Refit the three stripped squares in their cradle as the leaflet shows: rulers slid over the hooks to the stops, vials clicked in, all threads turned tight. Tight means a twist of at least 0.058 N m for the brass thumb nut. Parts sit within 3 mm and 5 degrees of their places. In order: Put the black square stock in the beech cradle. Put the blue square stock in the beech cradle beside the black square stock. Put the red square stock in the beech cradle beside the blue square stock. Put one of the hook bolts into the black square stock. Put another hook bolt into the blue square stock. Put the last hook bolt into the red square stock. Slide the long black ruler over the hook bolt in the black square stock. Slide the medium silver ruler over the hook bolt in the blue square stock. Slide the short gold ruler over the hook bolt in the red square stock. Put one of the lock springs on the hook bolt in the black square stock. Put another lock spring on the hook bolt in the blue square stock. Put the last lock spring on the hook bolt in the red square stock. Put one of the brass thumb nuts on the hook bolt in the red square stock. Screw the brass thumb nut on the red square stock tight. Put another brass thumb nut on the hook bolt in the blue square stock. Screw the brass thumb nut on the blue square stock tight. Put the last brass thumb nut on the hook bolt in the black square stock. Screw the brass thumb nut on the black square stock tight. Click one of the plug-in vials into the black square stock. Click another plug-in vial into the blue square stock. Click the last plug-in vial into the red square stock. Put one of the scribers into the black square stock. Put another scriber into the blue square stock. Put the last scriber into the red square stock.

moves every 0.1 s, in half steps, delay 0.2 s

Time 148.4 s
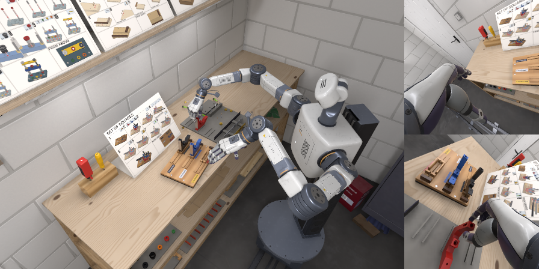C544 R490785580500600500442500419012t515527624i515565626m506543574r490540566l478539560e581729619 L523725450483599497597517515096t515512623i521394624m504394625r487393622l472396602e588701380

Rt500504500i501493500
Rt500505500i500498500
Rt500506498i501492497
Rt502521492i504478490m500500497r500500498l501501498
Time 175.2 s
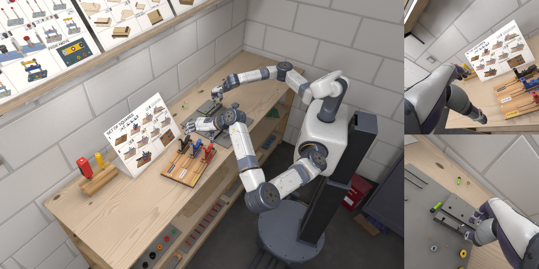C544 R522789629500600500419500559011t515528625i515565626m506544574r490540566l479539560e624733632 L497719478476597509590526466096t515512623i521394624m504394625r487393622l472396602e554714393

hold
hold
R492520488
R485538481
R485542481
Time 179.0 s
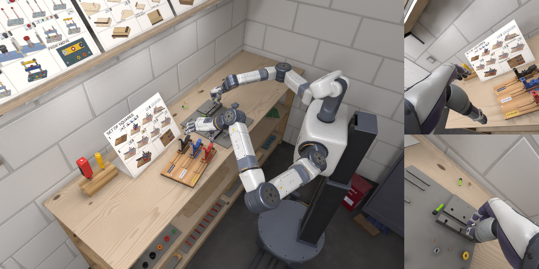C544 R520788626500600500419500559000t515538624i516554625m506545563r490543556l478542551e621733630 L497719478476597509590526466096t515512623i521394624m504394625r487393622l472396602e554714393

R468472402502494500500
R462476387502494500500
R463480385502494500500
R463482385500494502500e433486455
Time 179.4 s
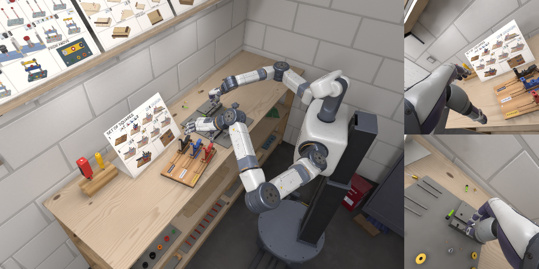C544 R515783611499600501418499557000t515538624i516554625m506545563r490543556l478542551e613730626 L497719478476597509590526466096t515512623i521394624m504394625r487393622l472396602e554714393

R463484385500494502500
R463486385500494502500
R463490385502494500500
R463490385502494500500e435494435
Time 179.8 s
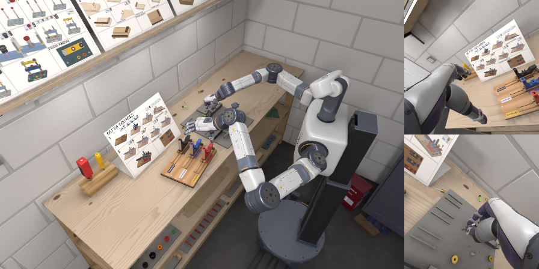C544 R508779588498600501415498553000t515538624i516554625m506545563r490543556l478542551e600728617 L497719478476597509590526466096t515512623i521394624m504394625r487393622l472396602e554714393

R463492385502494502500e440490432
R463492383e439490423
R465494385500494502500e440496417
R463496385500494502500e449498417
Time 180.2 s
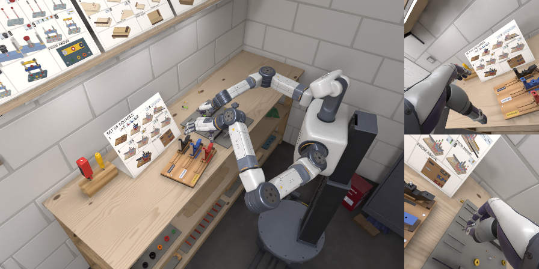C544 R501777566497600502413497550000t515538624i516554625m506545563r490543556l478542551e588727603 L497719478476597509590526466096t515512623i521394624m504394625r487393622l472396602e554714393

R463498385502494502500
R466502392502494502500
R468506400
R476514424500496502500 L500500500
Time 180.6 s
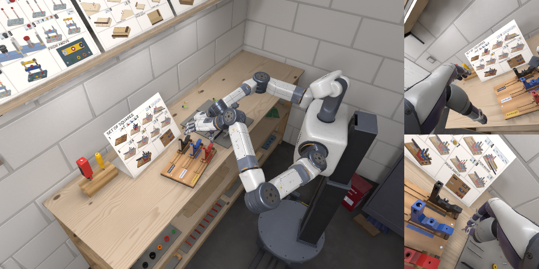C544 R493777544496600502412496547000t515538624i516554625m506545563r490543556l478542551e578727586 L497719478476597509590526466096t515512623i521394624m504394625r487393622l472396602e554714393

R485518450
R494512478
R497504493
hold
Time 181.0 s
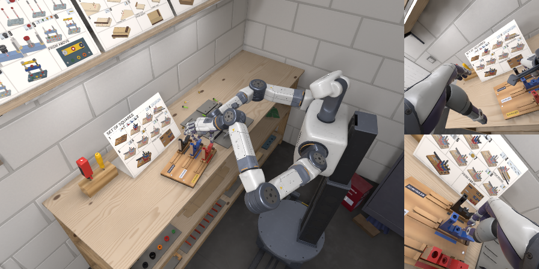C544 R489779530496600502411495545000t515538624i516554625m506545563r490543556l478542551e574730576 L497719478476597509590526466096t515512623i521394624m504394625r487393622l472396602e554714393

hold
hold
R500508502
R500514502
R500514502e500502500
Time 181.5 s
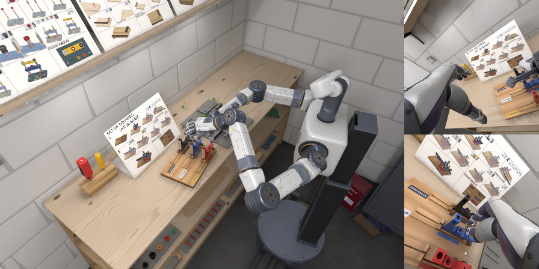C544 R489780530495600502411495545000t515538624i516554625m506545563r490543556l478542551e574730576 L497719478476597509590526466096t515512623i521394624m504394625r487393622l472396602e554714393

R500510500e498498498
R500508500
R500510500
R500510500
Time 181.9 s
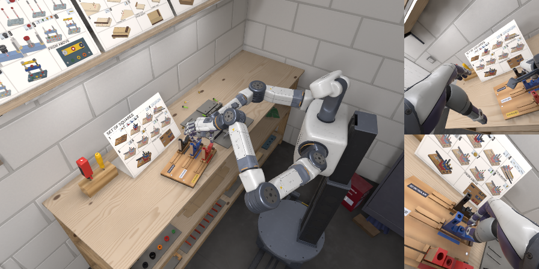C544 R489782530495600502411495545000t515538624i516554625m506545563r490543556l478542551e574730576 L497719478476597509590526466096t515512623i521394624m504394625r487393622l472396602e554714393

R500508500
R500504500
hold
hold
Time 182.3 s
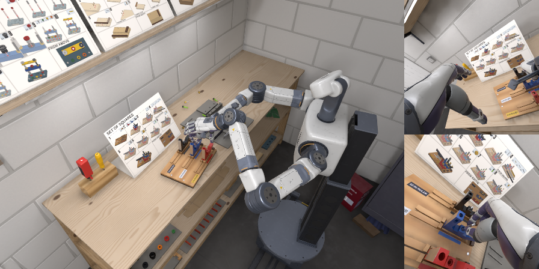C544 R489784530495600502411495545000t515538624i516554625m506545563r490543556l478542551e574731576 L497719478476597509590526466096t515512623i521394624m504394625r487393622l472396602e554714393

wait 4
R500498500
hold
hold
hold
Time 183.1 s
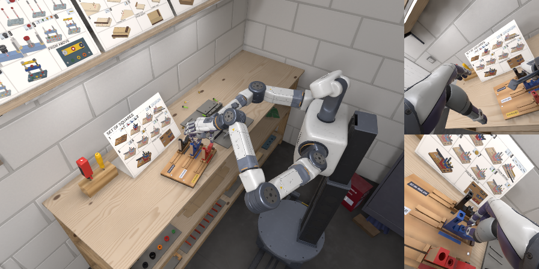C544 R489784530495600502411495545000t515538624i516554625m506545563r490543556l478542551e574731576 L497719478476597509590526466096t515512623i521394624m504394625r487393622l472396602e554714393

R500506500
R502512500
R502516498
R502514498
R500512498
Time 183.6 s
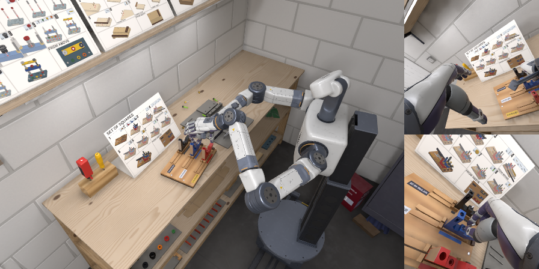C544 R489785530495600502411495545000t515538624i516554625m506545563r490543556l478542551e574732576 L497719478476597509590526466096t515512623i521394624m504394625r487393622l472396602e554714393

R500512500
R500514500
R500514500
hold
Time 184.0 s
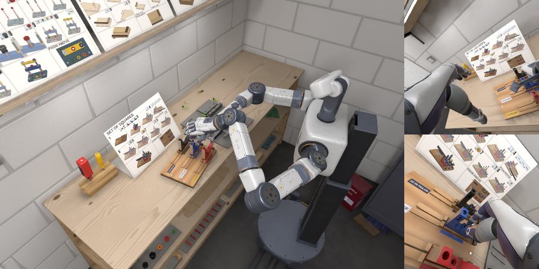C544 R489788530495600502411495545000t515538624i516554625m506545563r490543556l478542551e574733576 L497719478476597509590526466096t515512623i521394624m504394625r487393622l472396602e554714393

hold
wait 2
Rt502508498i501491497
Rt500503499i500497499
Rt500499500i500501500
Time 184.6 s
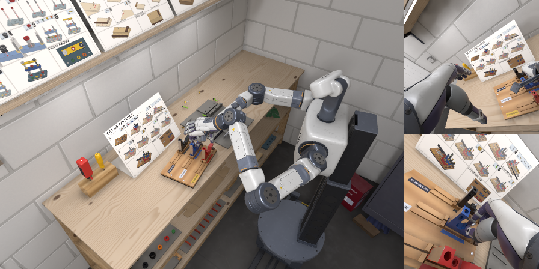C544 R489789530495600502411495545000t515538624i516554626m506545563r490543556l478542551e574734576 L497719478476597509590526466096t515512623i521394624m504394625r487393622l472396602e554714393

Rt500497500i500503500
Rt500495500i500505500
Rt500492500i499508499m500498503r500500503l500499504
Ri499506500m500499504r500499504l500499503
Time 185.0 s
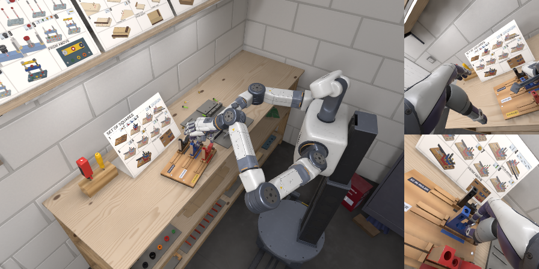C544 R489789530495600502411495545000t515536624i516557626m506545563r490543556l478542551e574734576 L497719478476597509590526466096t515512623i521394624m504394625r487393622l472396602e554714393

Rt500498500m500499507r500498507l501498506
Rm500500506r500499504l500500503
R500492500m500501504r499501503l500500503
R500482500m500500502r500500502l500500502
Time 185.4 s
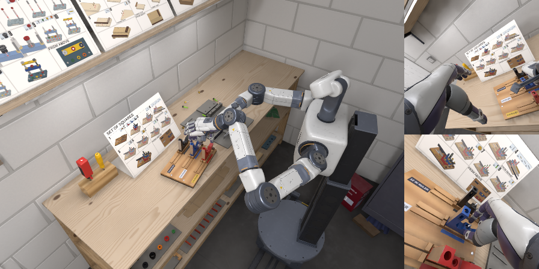C544 R489789530495600502411495545009t515530624i515564626m507543569r490541562l478540556e574734576 L497719478476597509590526466096t515512623i521394624m504394625r487393622l472396602e554714393

R500468500m500500502r500500502
R500464500
R500472500m500500502r500499501l501500501
Rr500499501
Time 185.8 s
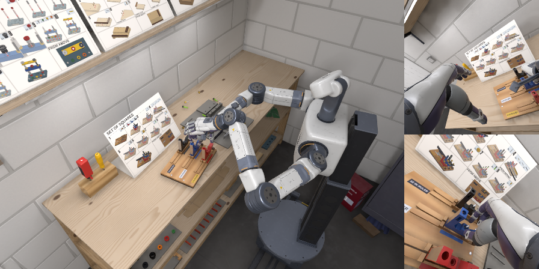C544 R489785530495600502411495545008t515530624i515564626m507543573r490541565l478540559e574732576 L497719478476597509590526466096t515512623i521394624m504394625r487393622l472396602e554714393

Rr500499501l501499501
hold
hold
R508490522t500498501i500502500e504488519
R519482548500502498500e517480548
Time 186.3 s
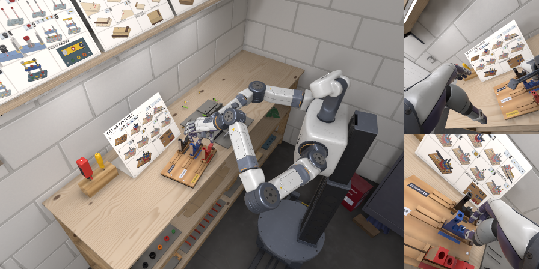C544 R489782530495600502411495545008t515530624i515564626m507543574r490540566l479539560e574731576 L497719478476597509590526466096t515512623i521394624m504394625r487393622l472396602e554714393

R531480585500504498500t500498500e528482577
R539488605498504498500e539488593
R541494616498506500500
R543498618498506498500
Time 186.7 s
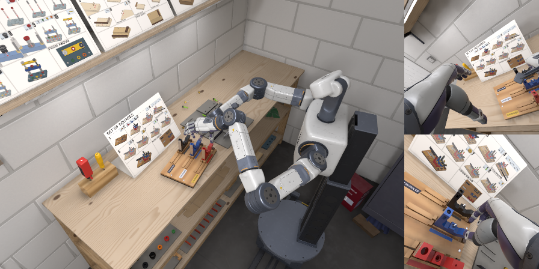C544 R493779541496600503411495546011t515528625i515565626m507543574r490540566l479539560e579728589 L497719478476597509590526466096t515512623i521394624m504394625r487393622l472396602e554714393

R543500616
R543502616498504498500e562498583
R543504616500506498500e567496578
R543504618500506498500e570496572
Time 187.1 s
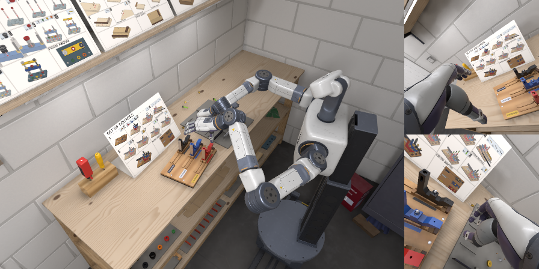C544 R502779563497600502413496549011t515528624i515566626m507543574r490540566l479539560e590728607 L497719478476597509590526466096t515512623i521394624m504394625r487393622l472396602e554714393

R543506616498506498500
R543506616
R543508616500504498500
R543510618500506498500e570504548
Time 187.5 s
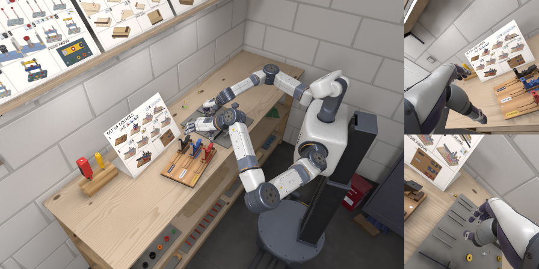C544 R510780586498600501415498552011t515528624i515566626m507543574r490540566l479539560e604729620 L497719478476597509590526466096t515512623i521394624m504394625r487393622l472396602e554714393

R543512616e573504544
R543512616498506498500e568506537
R543514616e569508533
R543516614500506500500e566510529
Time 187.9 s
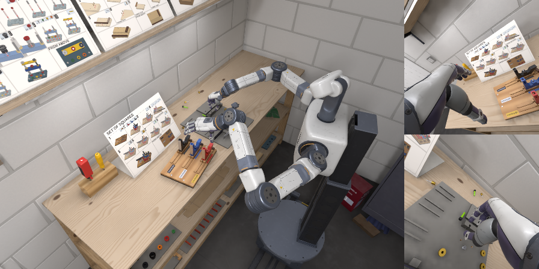C544 R518782609499600501416499555011t515528624i515566626m507543574r490540566l479539560e618730629 L497719478476597509590526466096t515512623i521394624m504394625r487393622l472396602e554714393

R540516609500506500500e561510524
R536522599e548510517
R527524574500504498500e533508510
R517522548e519506506
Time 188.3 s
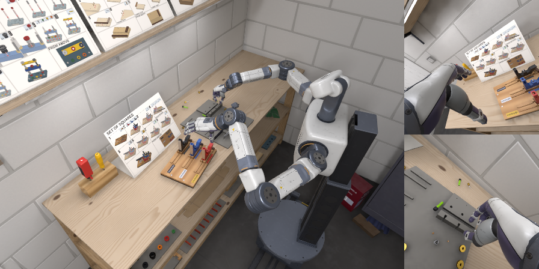C544 R527785630499600500418499558011t515528624i515566626m507543574r490540566l479539560e630732634 L497719478476597509590526466096t515512623i521394624m504394625r487393622l472396602e554714393

R508514524500502500500
hold
hold
hold
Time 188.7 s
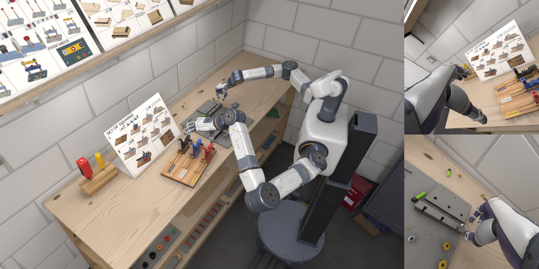C544 R530789639500600500419500559011t515528624i515566626m507543574r490540566l479539560e633733635 L497719478476597509590526466096t515512623i521394624m504394625r487393622l472396602e554714393

R494522489
R487540481
R487542481500498498500
R491526492
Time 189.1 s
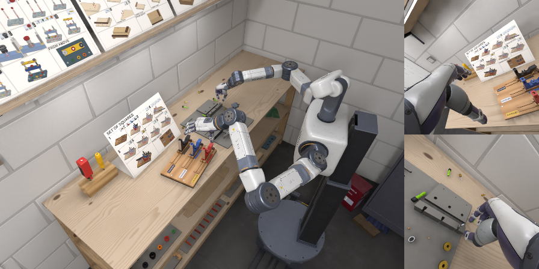C544 R529792637500600500419500559011t515528624i515566626m507543574r490540566l479539560e631734634 L497719478476597509590526466096t515512623i521394624m504394625r487393622l472396602e554714393

R498518500500500500500
R502514500
R502508500
R500504500
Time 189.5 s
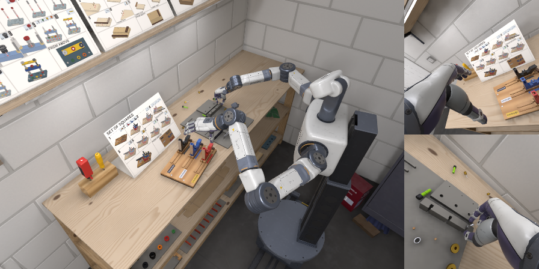C544 R528797636500600500419500559011t515528624i515566626m507543574r490540566l479539560e630736634 L497719478476597509590526466096t515512623i521394624m504394625r487393622l472396602e554714393

hold
Rt500505500i500494500
hold
Rt500505500i500494500
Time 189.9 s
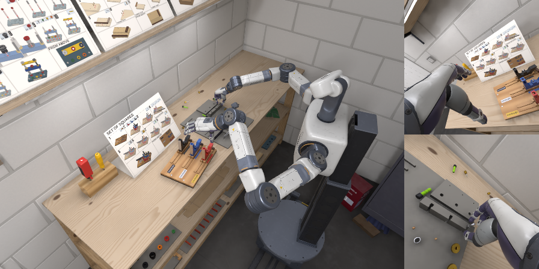C544 R528797636500600500419500559010t515529624i515564626m507543574r490540566l479539560e630736634 L497719478476597509590526466096t515512623i521394624m504394625r487393622l472396602e554714393

Rt500504500i501494500
Rt500504500i501494500
Rt500504500i500499499
Rt500504500
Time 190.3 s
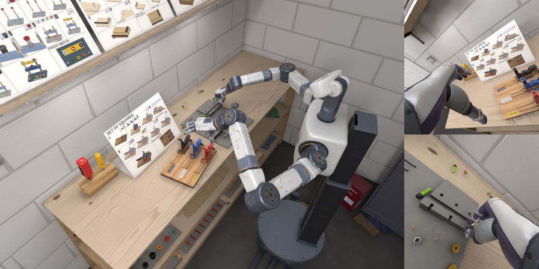C544 R528797637500600500419500559000t515535624i516557626m507543574r490540566l479539560e630736634 L497719478476597509590526466096t515512623i521394624m504394625r487393622l472396602e554714393

Rt500505500
Rt500502499i500497499
Rt500505498i501493499m500500499r500500499l500501499
Rt501509496i502489497m500500497r500500497l500500497
Rt501511496i502489496
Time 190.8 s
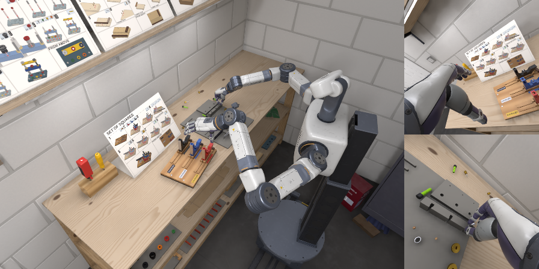C544 R528797636500600500419500559000t515538624i516557625m507543574r490540566l479539560e630736634 L497719478476597509590526466096t515512623i521394624m504394625r487393622l472396602e554714393

Ri502489496m500500497r500500497l501500497
R500494500m500500497r500500497
R500488500m500500497r500500497l501501498
R500478500m500500497r500500497l500500498
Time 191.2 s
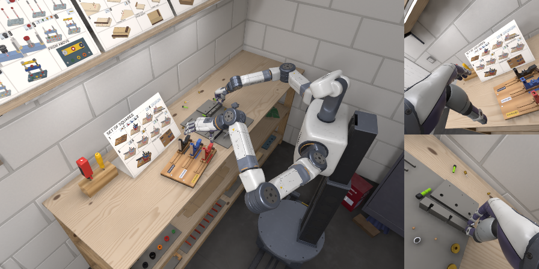C544 R528797637500600500419500559000t515538624i516556625m507544571r490540562l479539556e630736634 L497719478476597509590526466096t515512623i521394624m504394625r487393622l472396602e554714393

R500474500
R500474500m500500497r500501497l500500498
R500476500
R500476500m500500497l500501498
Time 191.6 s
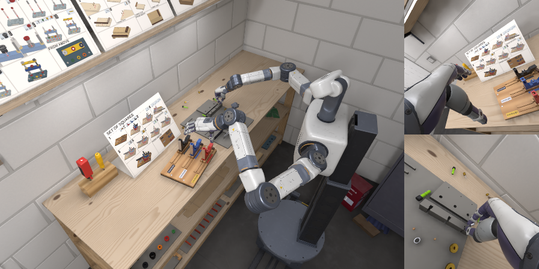C544 R528793636500600500419500559000t515539624i517555625m507544567r490540559l479539554e630735634 L497719478476597509590526466096t515512623i521394624m504394625r487393622l472396602e554714393

R500476500
R500484500m500501498r499501499l500501499
R500492500
hold
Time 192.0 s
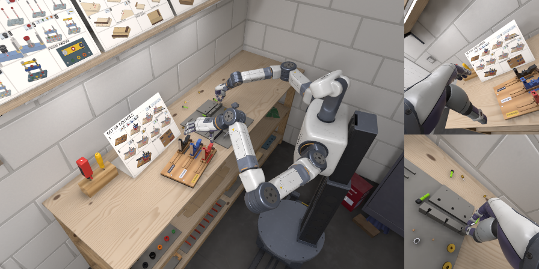C544 R528789636500600500419500559000t515539624i517555625m507544564r491541557l479540552e630733634 L497719478476597509590526466096t515512623i521394624m504394625r487393622l472396602e554714393

Rt502510497r500502499l500501499
hold
R498494487e498492500
R495482464500498500500e491486496
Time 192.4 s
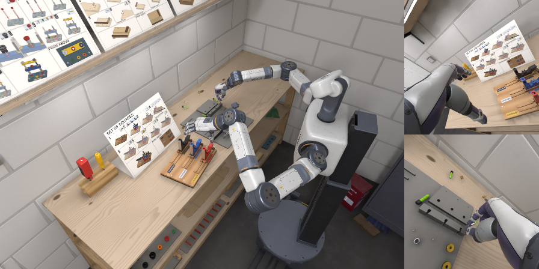C544 R528788636500600500419500559000t515539624i517555625m507545563r490543556l478542551e630733634 L497719478476597509590526466096t515512623i521394624m504394625r487393622l472396602e554714393

R486472432e477482492
R481472405500496500500
R477476386502494502500
R476478379
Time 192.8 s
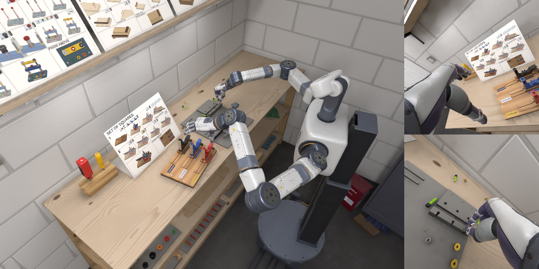C544 R526784625500600500418500558000t515539624i517555625m507545563r490543556l478542551e627731633 L497719478476597509590526466096t515512623i521394624m504394625r487393622l472396602e554715393

R477484377500496500500e440486472
R477484375500494500500
R477486377500494500500
R477488377500494502500
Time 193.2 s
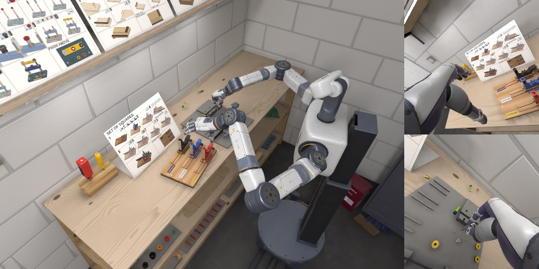C544 R521780602499600501416499555000t515539624i517555625m507545563r490543556l478542551e616729628 L497719478476597509590526466096t515512623i521394624m504394625r487393622l472396602e554714393

R477490377500494502500e430490452
R477490377e429486446
R477490377502496500500e428488439
R477492377502494500500e429494434
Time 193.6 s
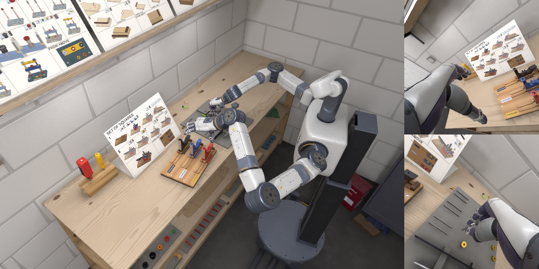C544 R517778578498600501414498552000t515539624i517555625m507545563r490543556l478542551e603727619 L497719478476597509590526466096t515512623i521394624m504394625r487393622l472396602e554714393

R477494377e434496430
R477496377500494502500e433498422
R477496377500494502500e438494417
R477498375500494502500t503510497 Le502496498
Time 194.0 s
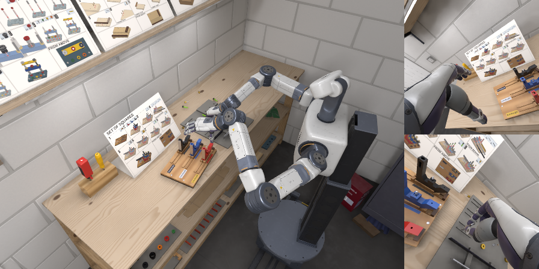C544 R512777554497600502413497549000t515539624i517555625m507545563r490543556l478542551e589726605 L497719478476597509590526466096t515512623i521394624m504394625r487393622l472396602e554714393

R478502380502496502500
R479504386502496502500
R483512405500496502500
R488516435
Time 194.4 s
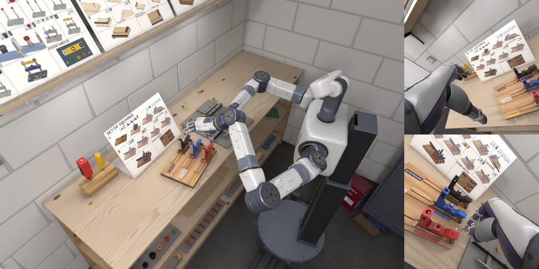C544 R508777531496600502411495546000t516539624i517555625m507545563r490543556l478542551e579726588 L497719478476597509590526466096t515512623i521394624m504394625r487393622l472396602e554714393

R493514464500498502500
hold
hold
hold
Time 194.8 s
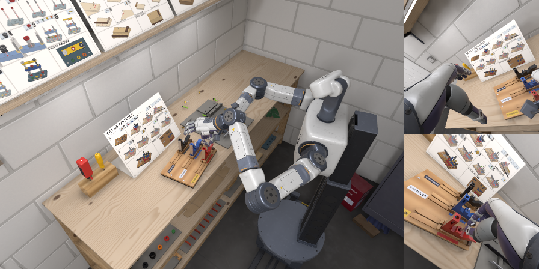C544 R506779521495600502411495544000t516539624i517555625m507545563r490543556l478542551e576728580 L497719478476597509590526466096t515512623i521394624m504394625r487393622l472396602e554714393

hold
R498508502
R498514502
R498516502
